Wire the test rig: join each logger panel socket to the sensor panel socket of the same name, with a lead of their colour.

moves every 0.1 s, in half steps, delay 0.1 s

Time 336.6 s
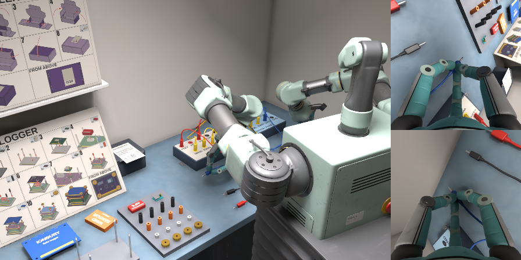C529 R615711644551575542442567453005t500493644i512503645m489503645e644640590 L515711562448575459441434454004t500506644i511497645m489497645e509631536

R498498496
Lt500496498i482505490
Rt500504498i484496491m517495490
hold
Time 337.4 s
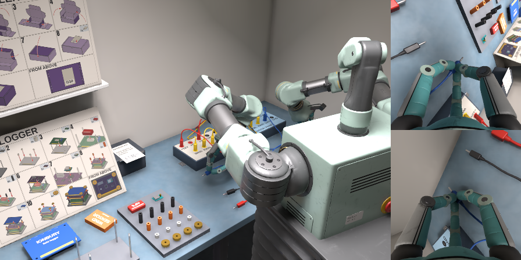C529 R615711644552575542442567453005t500493644i512504645m489503645e644640590 L515711562448575459441434454004t500506644i511496645m489496645e509631536

R493476500500510514500 L502478508512496491500m518504490
R486454508501520529500i483496490 L505456522524490484500i482504490
R471432520500530542500 L509436543534486476500t500498499
R456424529499534551500 L511426558540484473500
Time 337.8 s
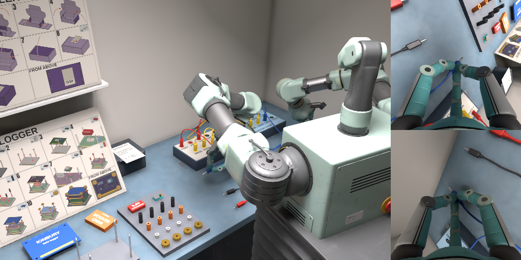C529 R614709645548578540436562456005t500493644i512504645m489503645e645639590 L515708564451579463440439449004t500506644i511496645m489496645e506628535

R440422540497538557500m519496489 L512424578545484469500
R427424549499540563500i482496490 L514424591549482467500i481504489
R417428557499544566500t500502499 L515428604551480463500m518504489
R410434562500546568500i483497490m518496490 L514434610554478463500
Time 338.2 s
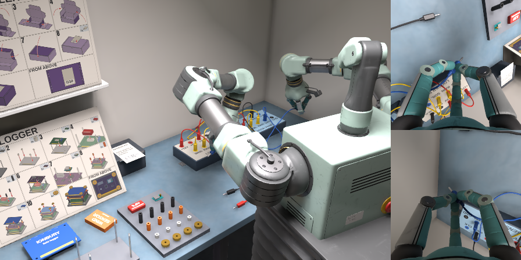C529 R604696651528591530411536473005t500493644i512504645m489504645e643634590 L518696577470593481437465430004t500506644i511496645m489496645e500622530

R410442562499546570500 L514444610555478461500i481503490m518503490
R411452560499546570500i482497490 L513454607557478462500t500499500
R420468554500546568500m519496489 L513468597557480462500
R425482548500546568500 L512482587555480464500i481504489
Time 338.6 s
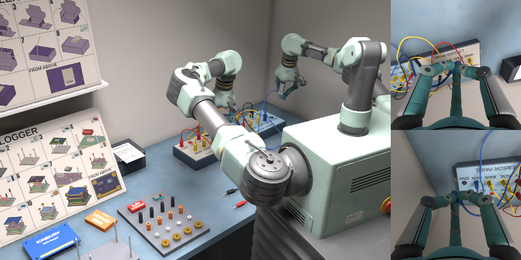C529 R587686662496597525400496499005t500493644i512504645m489504645e632633590 L521686598493599510444504417004t500506644i511496645m489495645e495623528

R441498539499546566500 L509500572553480464500m519503489
R450512530500544561500 L508514559552480466500
R466526521500540557500 L507528542548482469500
R475536513501536552500m519497489e556548504 L505540529544484471500
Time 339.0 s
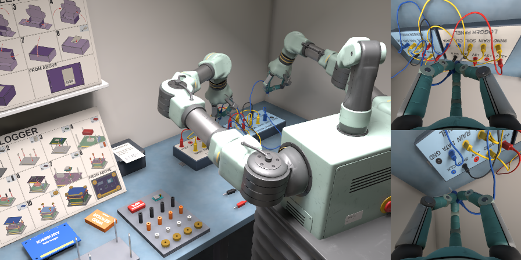C529 R574685671466589529413458527005t500493644i512505645m489504645e627637590 L524685613510591541460541418004t500506644i511496645m489495645e487630525

R485544505501528543500 L504548517535488477500
R490550501500520533500 L504552509525490483500i480503489
R492552497502512520500i482497490 L503552502516496489500
R496548495t500501500 L500548500
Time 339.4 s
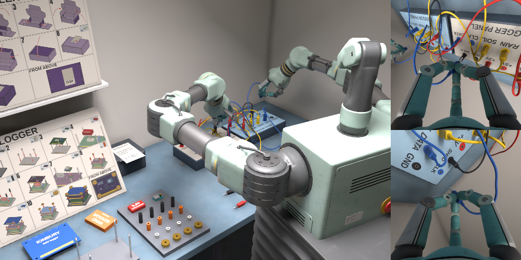C529 R570693674449578538434437541005t500493644i512505645m490504645e637645591 L525692618518577561474563427004t500506644i511496645m489495645e480643520

R499532494 L499536497
R499516494 L499518497500500500500
hold
R501498494
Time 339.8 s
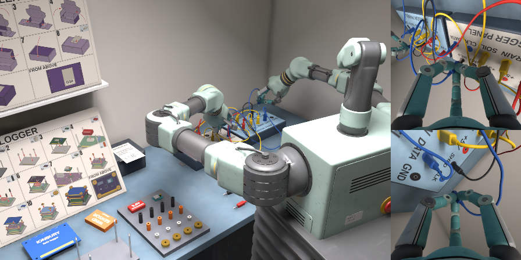C529 R570700674447575539438434543005t500493644i512505645m490504645e638650590 L525699619520575563476566429004t500506644i511495645m489495645e480649519

hold
Ri481497490
hold
hold
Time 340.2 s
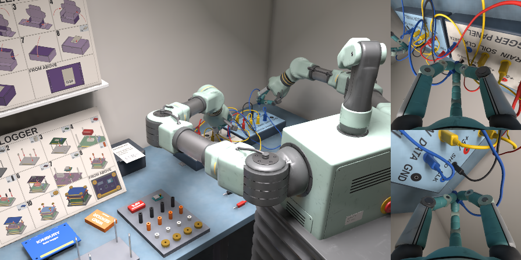C529 R570700674447575539438434542005t500493644i512505645m489504645e638650590 L525699619519575563476566429004t500506644i511495645m489495645e480649519

Rm520496488
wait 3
R501508491498500496500 L507502500503500502500
R499522490496500495500 L514510504506500501500
R499530490496500495500 L516522505506500501500
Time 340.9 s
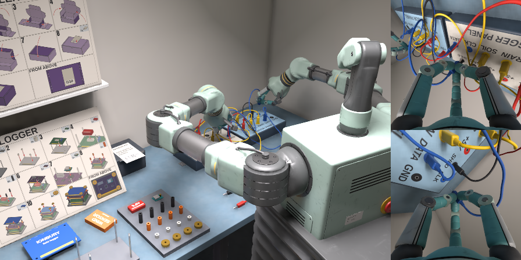C529 R570701674448576539437435543005t500493644i512505645m490504645e638650590 L525700619519575564476567430004t500506644i511495645m489495645e480649519

R498528492 L510530504
R499518494 L503532499
R499512494 L495526492
R501510494 L482514479
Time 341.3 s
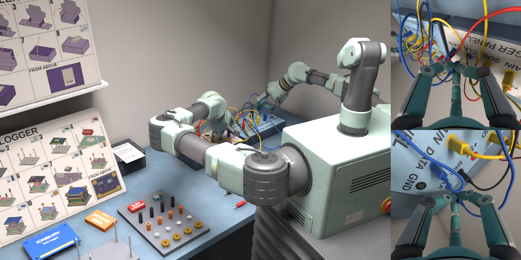C529 R570706674449577537436437544005t500493644i512505645m490504645e636653590 L527705620519573565475568431004t500506644i511495645m489495645e481653520

R500512493 L470506469
R500518493 L472500473
R500520493 L486496484
L504496500t500492495i484507491m515507491
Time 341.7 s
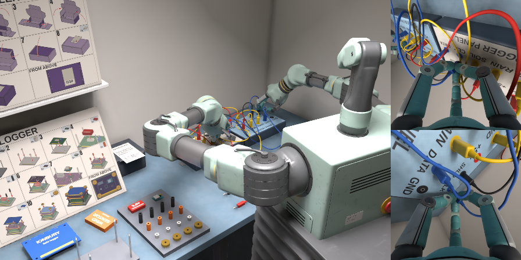C529 R570709674449577538436436544005t500494644i512505645m490504645e635654590 L523707617519573566476568431004t500506644i511495645m489495645e478654517

R501512494 L515496510
L514496511t500493496
hold
L502498501
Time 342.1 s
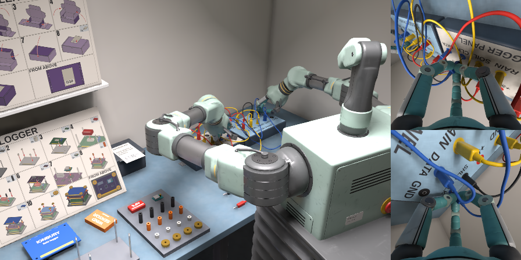C529 R570710674448577538437436544005t500494644i512506645m489505645e635656590 L525706618519573565475568431003t500505643i511496645m489496645e479654518

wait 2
L501498498
hold
L503498499
hold
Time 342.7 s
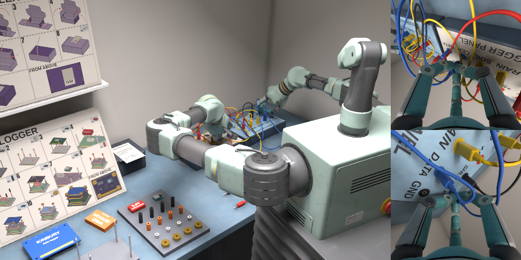C529 R570710674449577538437436544005t500494644i512506645m490505645e635656590 L525707619519573565476568431003t500505643i511496645m489496645e480654518

hold
hold
Rt500507496i486493492m516492491 L501500498
L501502498
L499508497
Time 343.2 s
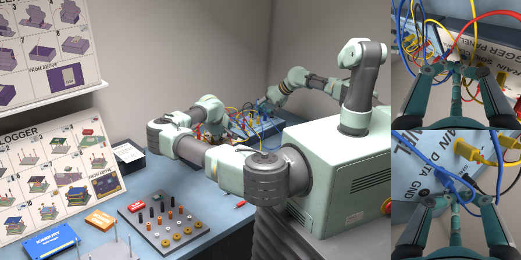C529 R570710674449577538437436544004t500494644i512505645m489505645e635656590 L525707619519573565476568431003t500505643i511496645m489496645e480655519

L499512497
L499520497
L499526497
L499526497
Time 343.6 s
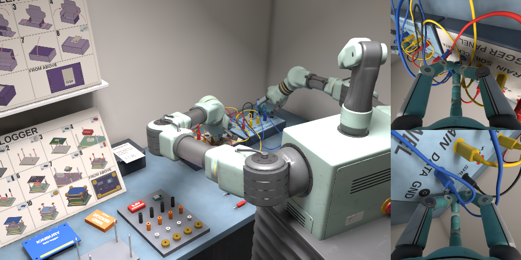C529 R570710673449577538437436544004t500495643i512505645m489505645e635656590 L525707619519573566476569431003t500504643i511495645m489495645e480655518

Lt500498499i484508491m516508491
hold
Lt500501501m517508491
Lt500499500m516507491
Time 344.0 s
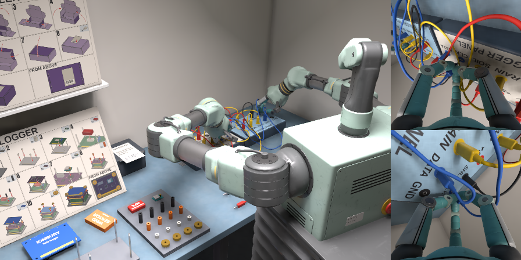C529 R570710673449577538437436544004t500495643i512505645m489504645e634656590 L525709619519572566476569432000t500500641i511495645m489495645e480657518

hold
L501504498
L501494498
L499490497
R500502496 L499488497
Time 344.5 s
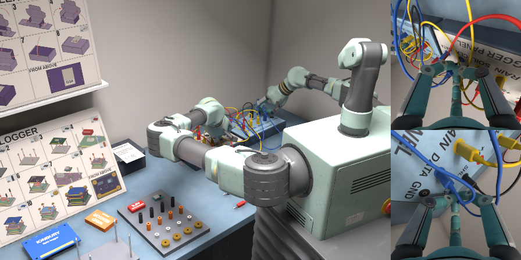C529 R570710674449577538437436544004t500495643i512505645m489505645e634656590 L525709619519573566476568431001t500501642i512496645m489496645e480656518

L498490496
hold
hold
hold
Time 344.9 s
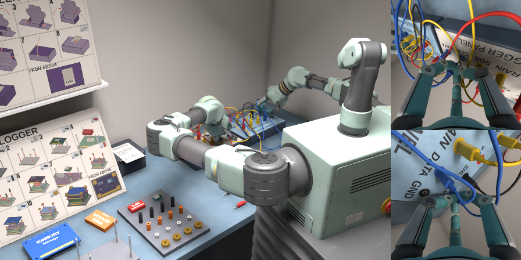C529 R570710674449577538437436544004t500495643i512505645m489504645e635656590 L525708619519573565475568431001t500501642i512497646m489497645e480655518

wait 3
L499496497
hold
hold
L499498497492500497500
L498498499487500494500
L498498499487500494500
L498502499
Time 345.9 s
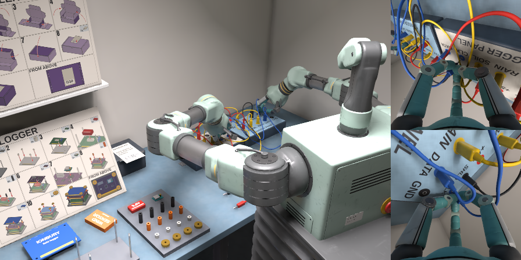C529 R570710674449577538437436544004t500495643i512505645m489504645e635656590 L525708618520575563476566429001t500501642i512497646m489497645e480654519

L499508497
L499514497
L499518497
L499518497
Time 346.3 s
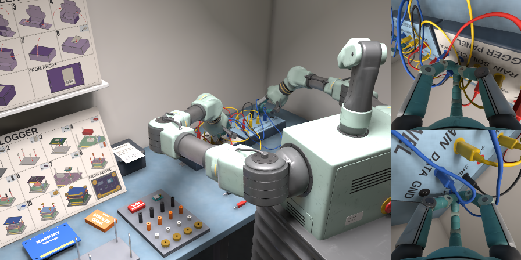C529 R570710674449577538437436544004t500495643i512505645m489504645e635656590 L525709619521577560477564427001t500501642i512497646m489497645e481655520

L499516497
hold
hold
hold
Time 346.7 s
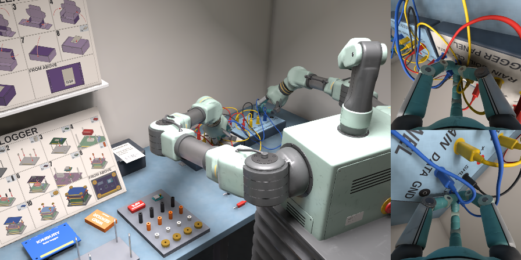C529 R570710674449577538437436544004t500495643i512505645m489504645e634656590 L524711619521577561477564427001t500501641i511496646m489496645e481656520

R500498493t500508495i482491489m519491488 L499500497t500494497i480508488m520508488
R499496490t500512492i477489485m524488483 L500496496t500491494i475511483m524511483
Rt500507496i483492490m518491489 Lt500497498i481508489m518508489
R500496493t500495501i494499498m505499497 Lt500508502i494500496m506500497
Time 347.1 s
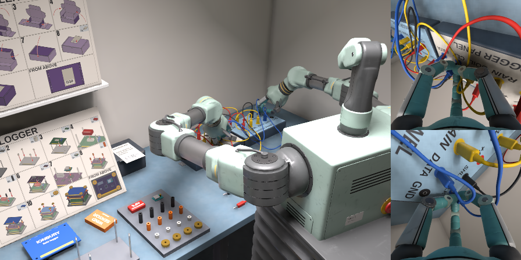C529 R570710673449577538436436544003t500496643i512504645m489504645e635656590 L524711618521577561477564427000t500501641i511497646m489497645e481656520

Rt500487504i503504502m496505501 Lt500516505i503495501m497495501
Rt500486504i504505502m495506501 Lt500517505i504493501m496493501
Rt500488503i504505501m495506501 Lt500516505i504493502m496493502
Rt500496501i503503501m497504501 Lt500511503i504495501m496495501
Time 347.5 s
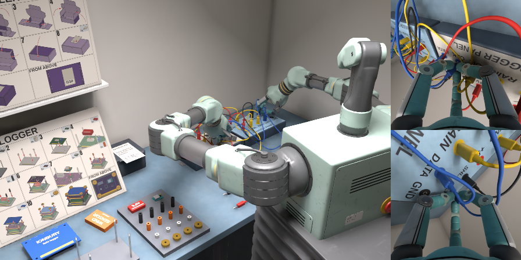C529 R570710673449577538436437544014t500486646i513507646m486507646e636655590 L525711618521577560477564427012t500513645i514494646m487494646e481656519

Ri501501500m499501500 Lt500509502i501499500m499499500
R500492493m501499500 L500496496t500507502i500501500m500501500
R499480494m501499500 L500482496
R499468494 L499466497
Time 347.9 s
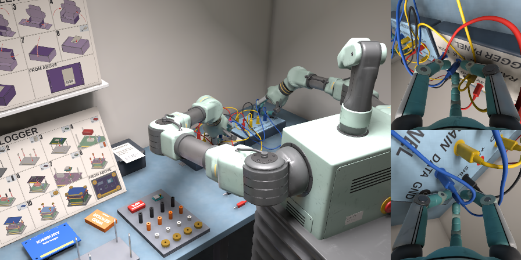C529 R570710673449577537436437544021t500482647i516509647m484510646e636655590 L525710619521577561477564427022t500519646i516490647m484490646e481655519

R499464497 L500462500t500504502
R500472496 L502468501t500501501
R500482496 L503480499t500496500
R499488494t500504500i497498500m503498500 L501486498t500492499i496502500m504502500
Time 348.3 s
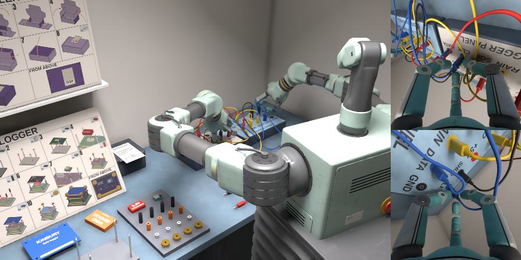C529 R570706673449577538436437544021t500482647i516509646m485509647e636653590 L525706619521577560477564427024t500524648i516491647m484491647e481652520

Rt500505500i496497500m504497500 Lt500491498i495503500
Rt500505500 Lt500492499m505503500
Rt500505500i496497500m504497500 Lt500493499i495503500m505503500
Rt500505500i496498500m504497500 Lt500495500i495503500m505503500
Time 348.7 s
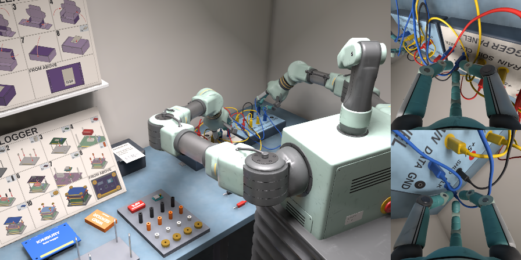C529 R569705673449577537436437544013t500486647i513507647m487507647e636652590 L525704619521577560477564426013t500515647i512493647m488493647e481652520

Rt500505500i496498500m504498500 Lt500495500i495503500m505503500
Rt500505500i495498500m505498500 Lt500495500i495503500m505503500
Rt500505500i495497500m505498500 Lt500495500i499501499m501501499
Rt500505500i499499500m503498500 Lt500495500
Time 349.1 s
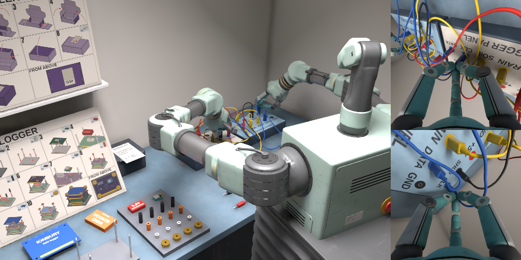C529 R570705673449577538436437544004t500492647i509505647m491505647e636652590 L525704619521577561477564427003t500509647i509495648m491495648e481652520

Rt500506500m501499499 Lt500494499
Rt500507496i490494494m510494494 Lt500494496i489506494m511506494
Rt500507496i489493494m511493494 Lm511506495
Ri489493495
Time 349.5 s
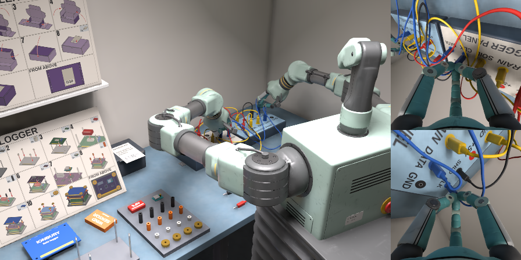C529 R570705673449577538436437544000t500495648i509505648m492505648e636652590 L525704619521577560477564426000t500505647i508495647m492495647e481652520

Rm510494495
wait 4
R498500496 L501500498
R498502496 L501504498
R499512494 L499514497
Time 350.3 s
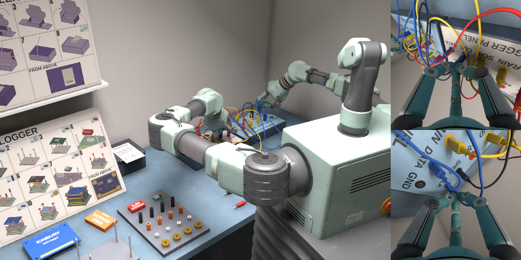C529 R570705673449577538436436544000t500495647i507504648m492504648e636652590 L525704619521577561477564427000t500506646i508496647m493496647e481652520

R503524492 L497524493
R505536492 L496536491
R505542492 L496542491
R505548492e490520496 L498548492
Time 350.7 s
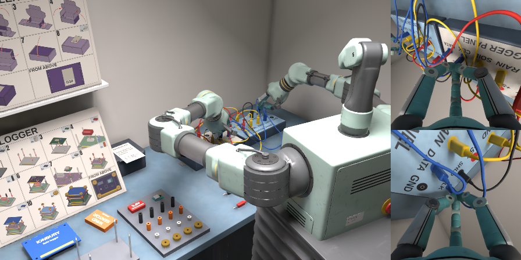C529 R570706673448577538437436543000t500497646i507504648m493504648e636654590 L525706619521576561477565427000t500504645i507496647m493496647e481653520

R503548495 L497552493t500497499
R501546494 L499544497i491507495
R499544497i491491494
hold
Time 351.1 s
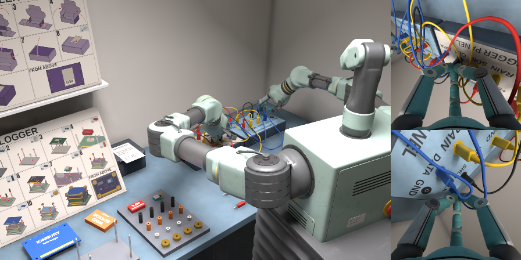C529 R571708672447575540438434543001t500498646i506509648m492509649e637655590 L524708617521575563478566429001t500503645i507491648m493491648e480656518

hold
hold
R493526500t500502498i492491494m509491494 L503524507t500500499i492508495m508508495
R492512502t500493500i499496497m502495496 L503512511t500507501i499504497m501504497
R488500504t500484501i507500498m493500498 L503502514t500515502i507500499m493500499
